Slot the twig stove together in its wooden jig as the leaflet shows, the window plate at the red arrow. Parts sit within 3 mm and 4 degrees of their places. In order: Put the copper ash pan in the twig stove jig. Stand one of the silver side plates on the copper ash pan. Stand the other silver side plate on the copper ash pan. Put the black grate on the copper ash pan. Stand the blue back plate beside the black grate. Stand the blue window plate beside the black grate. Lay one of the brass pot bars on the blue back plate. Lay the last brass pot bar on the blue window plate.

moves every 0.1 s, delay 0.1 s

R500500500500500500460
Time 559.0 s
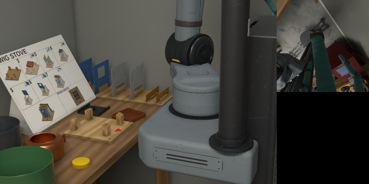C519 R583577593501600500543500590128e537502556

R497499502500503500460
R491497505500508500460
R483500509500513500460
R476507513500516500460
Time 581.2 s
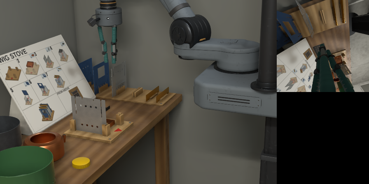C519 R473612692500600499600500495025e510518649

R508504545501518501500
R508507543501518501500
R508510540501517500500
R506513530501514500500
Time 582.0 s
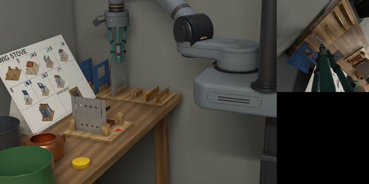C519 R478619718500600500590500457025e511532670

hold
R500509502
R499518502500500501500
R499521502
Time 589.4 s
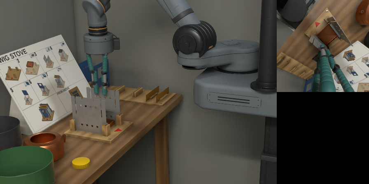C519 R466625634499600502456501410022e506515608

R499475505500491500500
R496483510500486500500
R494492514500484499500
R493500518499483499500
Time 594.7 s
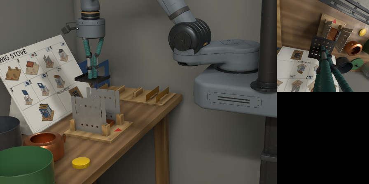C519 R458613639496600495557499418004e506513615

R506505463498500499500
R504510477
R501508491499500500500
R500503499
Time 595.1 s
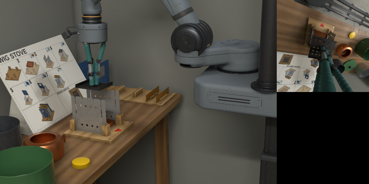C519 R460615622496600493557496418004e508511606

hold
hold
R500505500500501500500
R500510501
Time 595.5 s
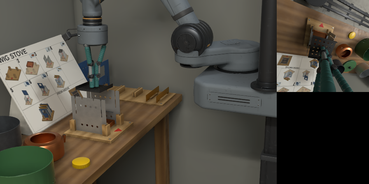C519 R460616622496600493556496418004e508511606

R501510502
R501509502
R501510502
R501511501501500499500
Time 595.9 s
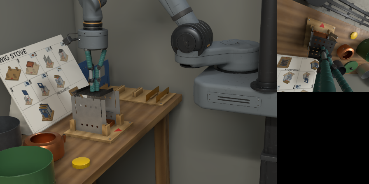C519 R460620623496600493556496417004e506512607

R500514500504500498500
R499519499506500498500
R499523498505500498500
R500525498503500499500
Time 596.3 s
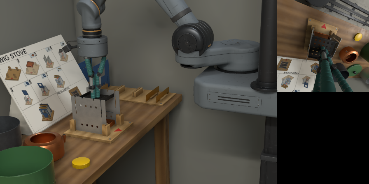C519 R460627623498600497556499417004e502515606

R500524500502500500500
R500523500
R500518500
R500511500500500500500
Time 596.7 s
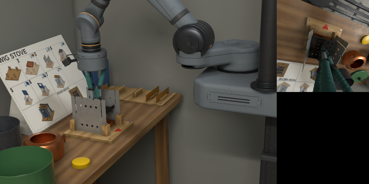C519 R460638623499600500556501417004e497520606

R501505500
hold
hold
hold
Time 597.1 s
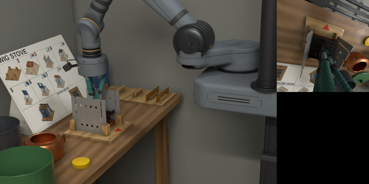C519 R460641623499600500556501417004e495522607

R500500500500500500516
hold
hold
hold
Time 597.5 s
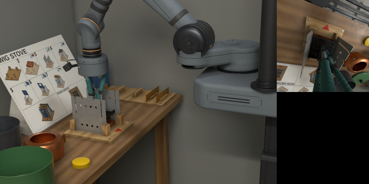C519 R460641623499600500556501417011e495522607

hold
hold
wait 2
R499488500500500500510
R499475500
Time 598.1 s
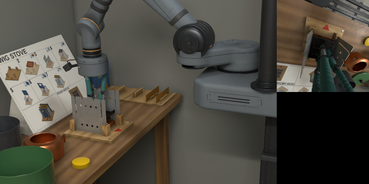C519 R460641623499600500556501417022e495522607

R500468500
R501467500
R500466500
R499467504
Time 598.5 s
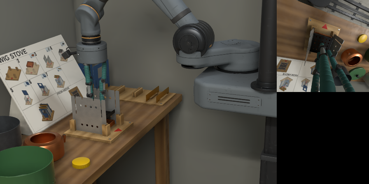C519 R460629622499600500556501417032e502516605

R496472519501497501500
R494479537502494503500
R492487550503492504500
R492492555504492504500
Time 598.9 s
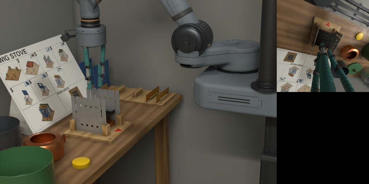C519 R459617628497600502558503419032e507512607

R491495556504493504500
R491497556504493504500
R491498556504493504500
R492499556504493504500
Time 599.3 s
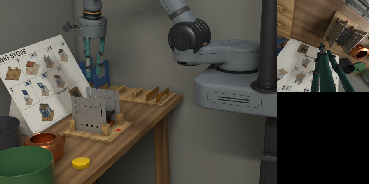C519 R456614655490599507568512427032e506513620

R492499556504493504500
R491499556505493504500
R491499557505493504500
R491499556505493504500
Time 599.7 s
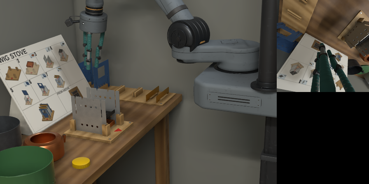C519 R452613679485598512574519436032e504518635

R491500556505493504500
R491501556505494505500
R490502556505494505500
R489502556505493504500
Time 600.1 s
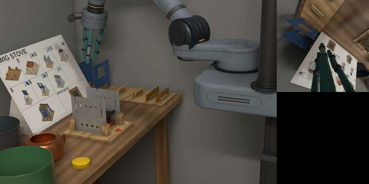C519 R449613700480597515579525444032e503525651

R489505555505493504500
R488509552506494504500
R489513540505495504500
R490513525503496503500
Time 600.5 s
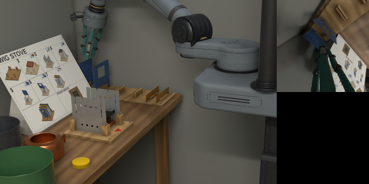C519 R445616727474594520583533456032e502538668

R494508512
hold
hold
hold
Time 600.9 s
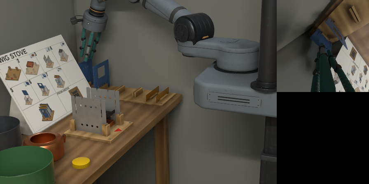C519 R443619734471593521584536460032e502545673

R497509503
R494517507
R493520507501500500500
R495516505
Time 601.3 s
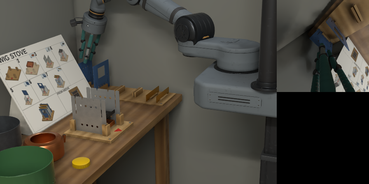C519 R441623735471593522584536459032e501549675

R496509501
hold
hold
hold
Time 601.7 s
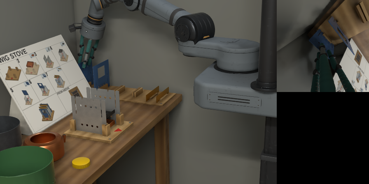C519 R440627737471593523584536460032e500552676

R500500500500500501468
hold
hold
hold
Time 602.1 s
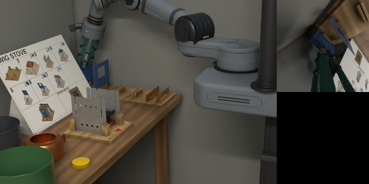C519 R440627737470593523584537460028e500552675

hold
hold
hold
hold
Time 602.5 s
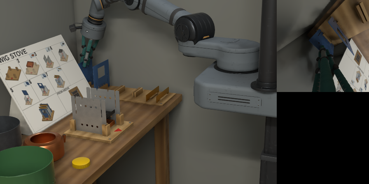C519 R440627736470593522584537460014e500552675

hold
hold
hold
R496492502
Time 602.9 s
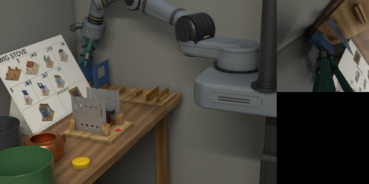C519 R441627736471593521585535460012e500552676

R496484502
R496475503
R499470502
R505470500501501502500
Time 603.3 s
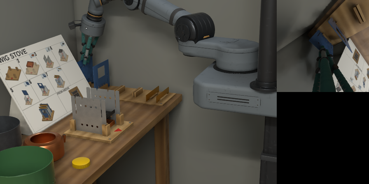C519 R441623736472594521585534460012e500551676

R515470496499501499500
R523462493499500498500
R529455489499500497500
R528456481498500496500
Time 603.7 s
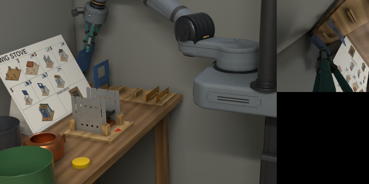C519 R446609735472594521585535459006e505540673

R522462471498500496500
R514472459498500495500
R508480450497500495500
R503487446497500495500
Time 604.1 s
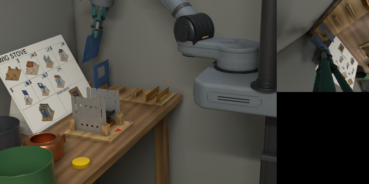C519 R456593723477595519586530458006e510525663

R499493445497500495500
R497495444498500494500
R497495444498500495500
R497495444497500495500
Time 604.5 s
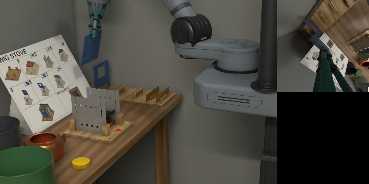C519 R455589700483597517588523458006e510516647

R498495444497500495500
R497495445498500495500
R497495445498500496500
R497495444497500496500
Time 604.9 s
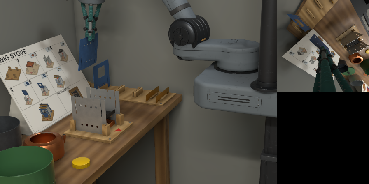C519 R454587676489598514589516457006e510511632

R497496445497500495500
R497497445498500495500
R496499446498500496500
R497502446497500496500
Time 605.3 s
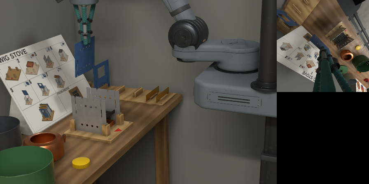C519 R452585652496599511590509456006e509510620

R498505449497500495500
R498510462
R498513477499500498500
R500509490
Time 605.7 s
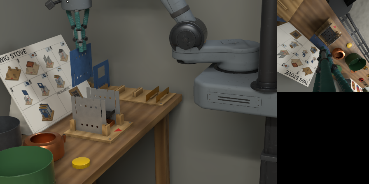C519 R450588631501600508590502456006e506510610

hold
hold
hold
R499505500
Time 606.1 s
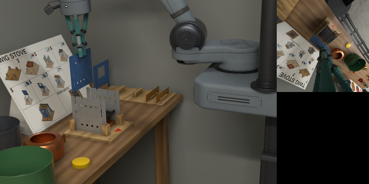C519 R450590629502600507590501456006e505510609

R499510500499499501500
R500512500
R501511500
R501513500
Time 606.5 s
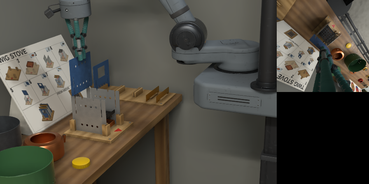C519 R450594629501600506590501457006e505510610

R500517500
R500522500
R500524500
R500521499
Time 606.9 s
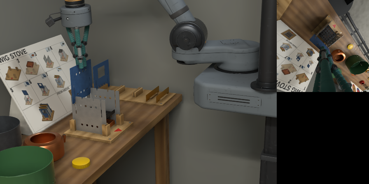C519 R450602629502600506590501457006e504511610

R500517500
R500515500
R500515500
R500518500
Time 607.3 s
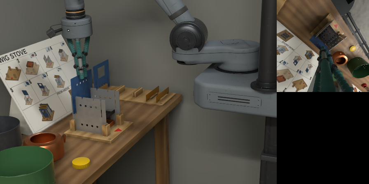C519 R450609629501600506590501457006e501513610

R500522500
R500524500
R500523500
R500517499
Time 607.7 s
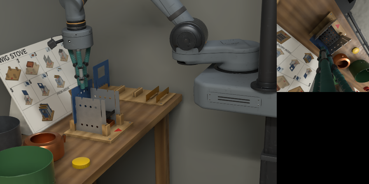C519 R450618629501600506590501457006e497516611

R500511499
R500505499500500500500
R500501500
hold
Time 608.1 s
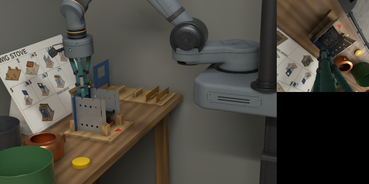C519 R450626629502600506590501457006e495518611

hold
R500500500500500500515
hold
hold
